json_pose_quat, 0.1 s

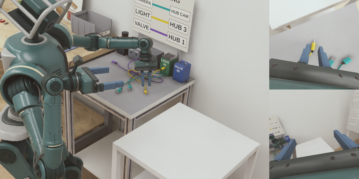R 376 -271 427, 86 50 -7, 50 -86 8, 110. L 493 335 54, 9 -33 -94, -96 -27 0, 24. Base. Camera 489 -1444 1100, -3 85 -52, 100 7 6
{"right": {"position": [0.376, -0.271, 0.427], "rotation": [0.150, -0.698, -0.217, -0.665], "gripper": 0.110}, "left": {"position": [0.493, 0.335, 0.054], "rotation": [0.106, 0.784, -0.596, 0.141], "gripper": 0.024}, "base": [0.000, 0.000, 0.000]}

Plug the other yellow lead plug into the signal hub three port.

{"left": {"position": [0.493, 0.336, 0.047], "rotation": [0.102, 0.786, -0.593, 0.144]}}
